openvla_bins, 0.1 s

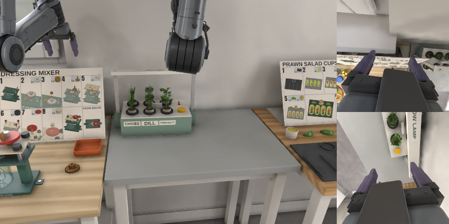R 50 -192 1061, 0 89 45, -8 -45 89, 94. L -431 -246 1121, -1 69 72, 100 1 1, 94. Base. Camera 617, 1 -89 -45

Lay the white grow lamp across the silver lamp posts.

done
